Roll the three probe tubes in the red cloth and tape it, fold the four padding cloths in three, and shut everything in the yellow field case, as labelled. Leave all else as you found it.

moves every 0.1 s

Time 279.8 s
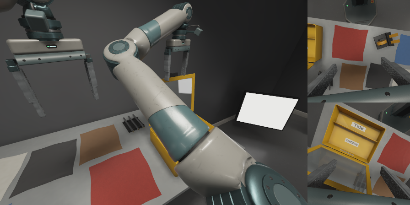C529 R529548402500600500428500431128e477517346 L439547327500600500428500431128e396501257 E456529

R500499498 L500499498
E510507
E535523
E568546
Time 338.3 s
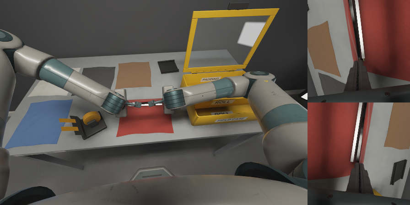C555 R515646356495581558495442581002e601588331 L459646351495581558505558419002e391548326 E494554

hold
L500499499
hold
hold
R500500498 L500500498
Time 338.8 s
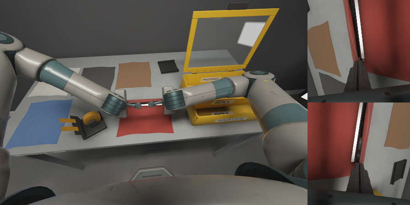C555 R515646355495581558495442581002e601588331 L459646351495581559505559419002e391549325 E494554

R500500497501500500500 L500500497
R501501494 L500501495501500500500
R501501491502500500500 L501501493
R501501489 L501502491502500500500
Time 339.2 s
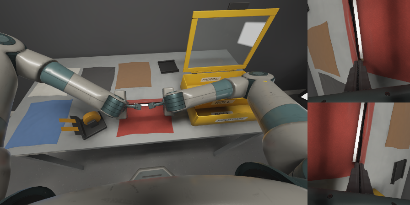C555 R515646354495581559495441580002e601588331 L459647350495581559505559419002e391550325 E494554

R501502488502500500500 L501501490
R501502489502500500500 L501501490502500501500
R501501489 L501501491502500501500
R501500491502500500500 L500501492
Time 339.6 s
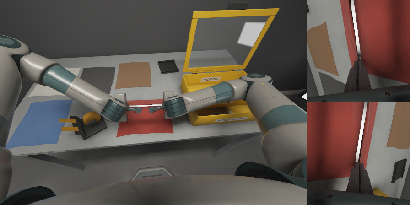C555 R515647351495579561495439579002e601591330 L460647347495579561505561421002e392552326 E494554

R500500493 L500500494
L500500496
R500500497
hold
hold
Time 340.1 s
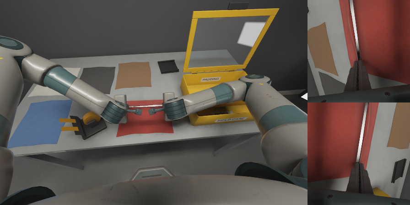C555 R515647350495579561495438579002e600592330 L460648346495579561505561421002e393553326 E494554

hold
R501499497 L500499497
R501499495499500500500 L500499495
R501500492 L501500493499500500500
R501501490498500500500 L501501491498500500500
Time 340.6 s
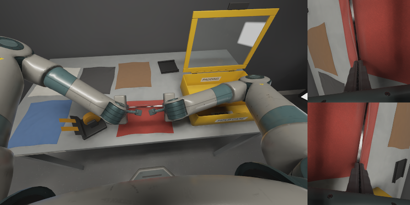C555 R516647348494579561495439579002e601592330 L460648345495579561505561421002e393554326 E494554

R501502490498500499500 L501502492
R500503492498500499510 L500503493498500500510
R500501497 L500501497
R499499501499500500522 L500499501499500499512e500496499
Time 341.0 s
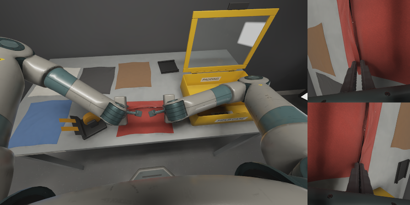C555 R516648346495581559495441580002e600593330 L460649344495581559505559419024e393554326 E494554

R500496503 L500497503
R500495504500500500530 L500495504500500500508
R500495503 L499495504
R499496503 L499496503
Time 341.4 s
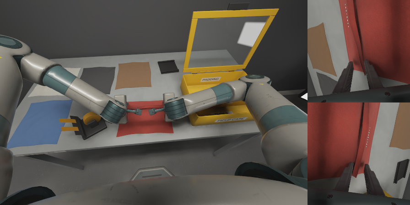C555 R516648348495581559495441581032e600592330 L460648345495581559505559419032e392552326 E494554

hold
hold
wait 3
R500496496 L501496496
R501493492500500500504 L501493493500500500503
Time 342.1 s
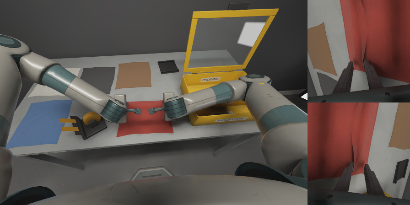C555 R516647348495581559495441581032e600591330 L460648346495581559505559419032e392552326 E494554

R501486488499500500500 L501487488
R502481486497500500506e497484508 L501483486498500500506
R504478488491500499500e502472511 L502482488494499499500
R506476492486500499506 L502482491488499499507
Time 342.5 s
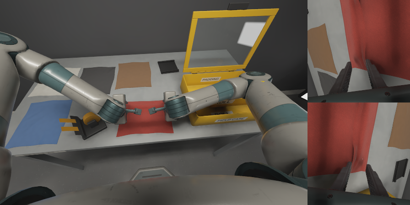C555 R516642345495582556495443582042e600588332 L460643342495582557505557418041e392549326 E494554

R509477498482500498500 L503484496484500499500e491466493
R512477503480500498505 L504485499483500498505e491464492
R515479509480500498500 L505488502483500498500
R515481513482500499500 L506490504484500498500
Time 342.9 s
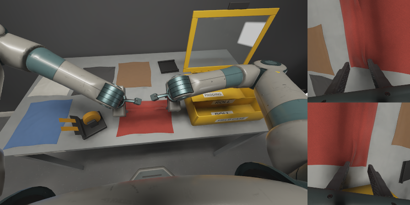C555 R519635345497592539493461592053e604577334 L461638341496590543506543410053e390538324 E494554

R513485514486500499500 L505493505487500498500
R510490512490500500500 L504495505491500498500
R506494507 L503497503
R503496503497500500503 L501498502498500499503
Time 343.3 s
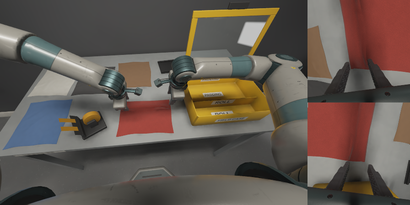C555 R523632349497596527493473596053e609571332 L462637343497595532507532406053e389534323 E494554

L501499500499500500500
L500499499
hold
hold
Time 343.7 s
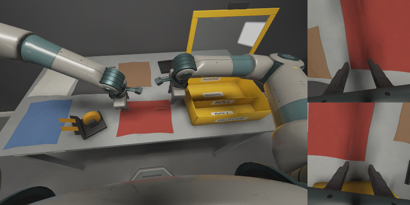C555 R523631349497597526493474596056e609571332 L463637343497595531507531405056e389534323 E494554

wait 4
L499500498
hold
hold
L499499499
hold
hold
R500499499499500500500 L504500501498500500500
R501499500497500500500 L509500504496500500506
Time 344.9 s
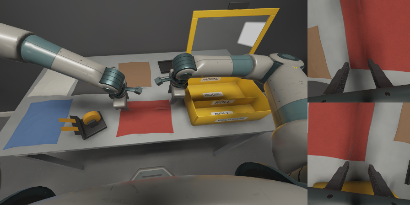C555 R523631349497597525493475596056e609571332 L462637343497595530507530405056e389534323 E494554

R503498500494500499500 L520502510491501499500
R504496500491501499500 L529503515486501499506
R505495500488501499500 L537506516482501498500e535505517
R506494500487501499500 L540509515480501498503e538510518
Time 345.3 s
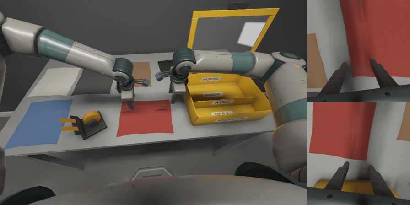C555 R524631350498599516494484599056e610570333 L471639348498599515506515401071e396534326 E494554

R506494500486500499500 L541514511482501498500
R506493499485500499500 L539520508486501498500
R506493499485501499500 L531526505
R505493499487501499500 L521531502
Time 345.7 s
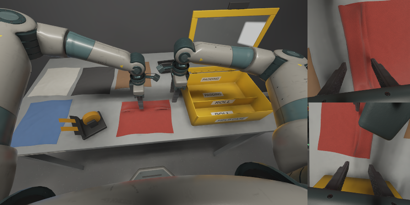C555 R526629350499600502494498600056e609568333 L481644350499600501505501400071e407540331 E494554

R504495499490501499500 L512529501
R502496499493500499500 L505523499500500499496
L501513500
L499506500500500500496
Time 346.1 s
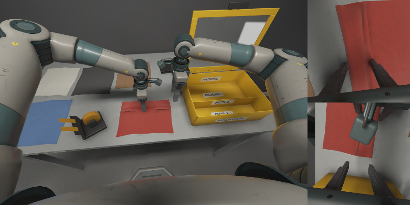C555 R527628350500600492495508600056e609567333 L485652351500600500505500400063e411546333 E494554

R499498499499500500500 L499501501
L499500501501500500496
L499500502
L499500502501500500496
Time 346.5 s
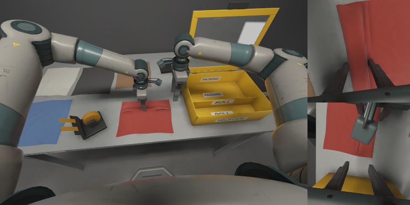C555 R527628350500600491495509599056e609567333 L484652351500600500505500400059e411546333 E494554

L499499502500500500500
L499499502500500500496
L499499502
L499499502500500500496
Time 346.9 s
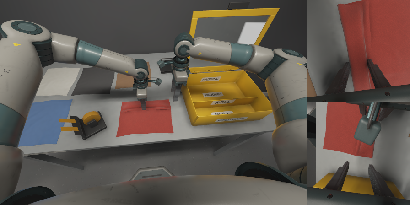C555 R527628350500600491495509599056e609567333 L484652352500600500505500400048e411547333 E494554

hold
L500499499500500500496
hold
L500499498500500500496
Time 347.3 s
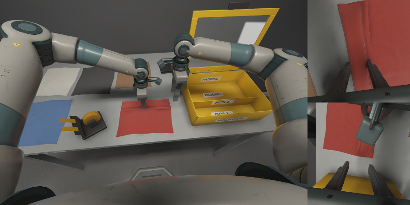C555 R527628350500600491495509599056e609567333 L484652353500600500505500400046e411547333 E494554

hold
hold
hold
hold
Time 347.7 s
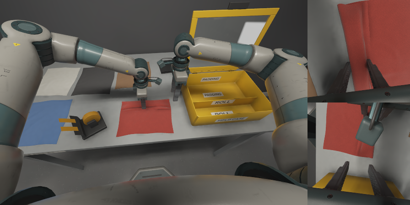C555 R527628350500600491495509599056e609567333 L484652353499600500505500400046e411547333 E494554

L499500499500500500490
hold
L499500499500500500464
hold
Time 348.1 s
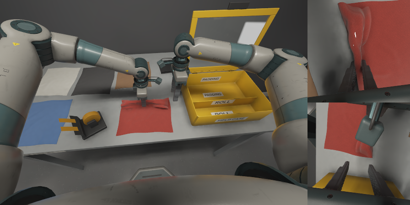C555 R527628350500600491495509599056e609567333 L485652353500600500505500400017e411546333 E494554

L499501499
hold
hold
hold
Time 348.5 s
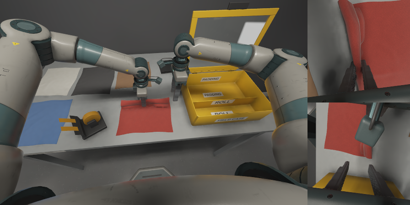C555 R527628350500600491495509599056e609567334 L485651353499600500505500400017e411546333 E494554

hold
hold
L499503500500500500510
L499503501501500499508
L499502502
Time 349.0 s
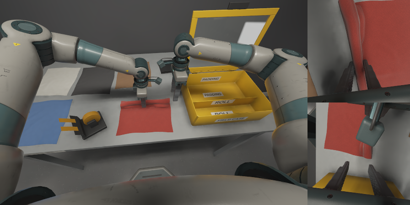C555 R527628350500600491495509599056e609567334 L484652353499600499505499400027e411547333 E494554

L499499502501500499504
L499499501
L499499502500500500504
L499499502
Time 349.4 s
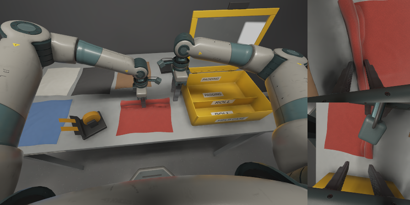C555 R527628350500600491495509599056e609567333 L484652354500600500505500400033e411547333 E494554

L499499503500500500504
hold
L499499502500500500504
L499499502
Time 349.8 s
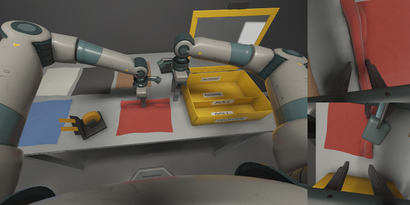C555 R527628350500600491495509599056e609567333 L484652355500600500505500400041e411547333 E494554

L499499502500500500504
L500499502
L500499502500500500504
L500499502
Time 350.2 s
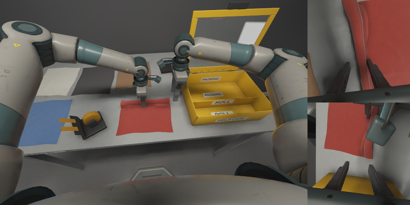C555 R527628350500600491495509599056e609567333 L484652356500600500505500400049e411547333 E494554

L499499502500500500504
L499499502
L499499502501500500503
L499499502
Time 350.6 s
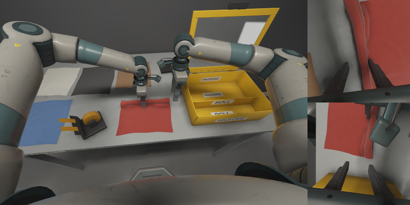C555 R527628350500600491495509599056e609567333 L484652357500600500505500400056e411547333 E494554

L499499502
hold
hold
hold
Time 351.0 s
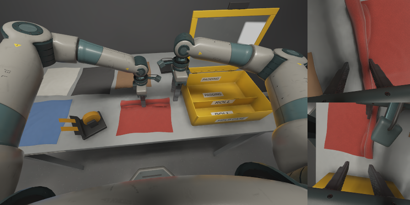C555 R527628350500600491495509599056e609567333 L484652357500600500505500400056e411547333 E494554

hold
L502496498500500500503
L503492497499500500506
L504485497
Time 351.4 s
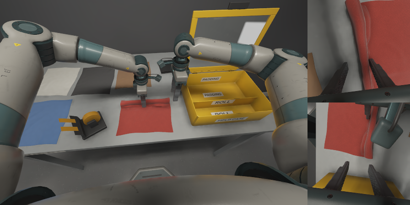C555 R527628350500600491495509599056e609567333 L484651357500600500505500400062e412547333 E494554

L503481498
L502480500
L500483501
L499488502
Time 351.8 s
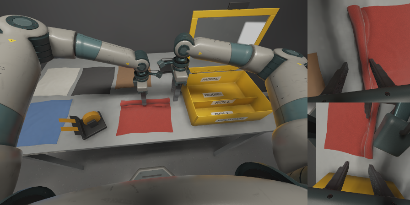C555 R527628350500600491495509599056e609567333 L485645357500600500505500400062e412544333 E494554

L499493502500500500503
L499496504
L499498505
L499499507
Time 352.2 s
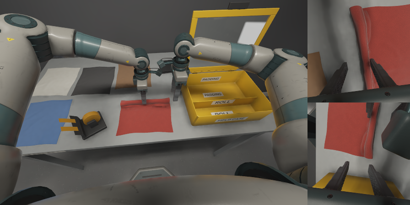C555 R527628350500600491495509599056e609567333 L485644359500600500505500400065e412543333 E494554

L498499508
L498499509
L498500510
L499501510
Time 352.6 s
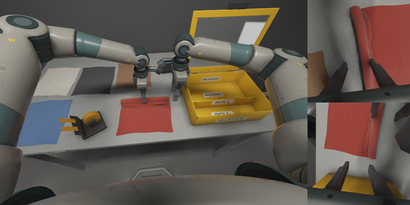C555 R527628350500600491495509599056e609567333 L485644362500600499505499400065e412544333 E494554

L499501510
L499501509
L499502507
L499501506
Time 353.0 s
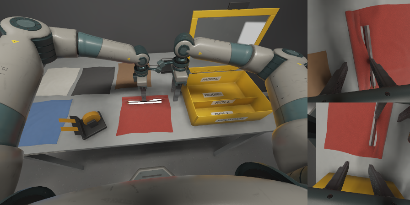C555 R527628350500600491495509599056e609567333 L485645365500600499505499400065e413545333 E494554

L499501504
hold
hold
hold
hold
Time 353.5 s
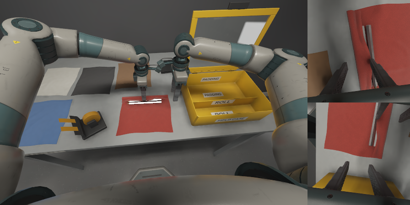C555 R527628350500600491495509599056e609567333 L485646366500600499505499400065e413545333 E494554

R499500496500500500497 L497495496500500500497
R498501492501500500496 L494490493500500500491
R497503484502500500496 L488481486
R496505477503500500500 L482476478500500500494
